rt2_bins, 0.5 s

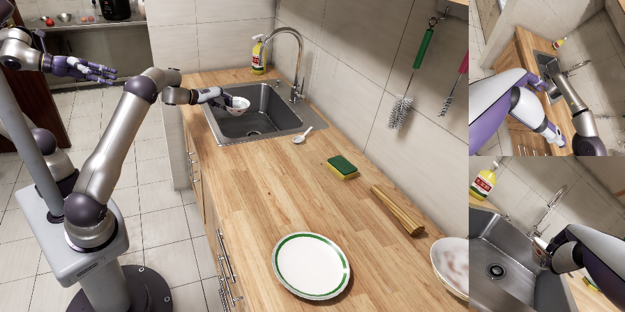R 700 -42 71, 54 -25 -80, 75 -27 60, 0, tips 17 50 136, 24 64 138, 5 62 138, -14 71 133. L 263 84 312, 47 -87 -17, -75 -49 44, 106, tips 17 12 136, 28 -115 137, 5 -116 138, -18 -116 134. Camera -81 -943 738, 54 58 -62, 74 -68 1

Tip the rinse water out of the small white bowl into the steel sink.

0 139 143 127 159 115 118 254 128 128 128 128 128 128 128 128 128 128 128 128 128 128 128 128 128 128 0 128 128 128 128 128 128 128 128 128 128 128 128
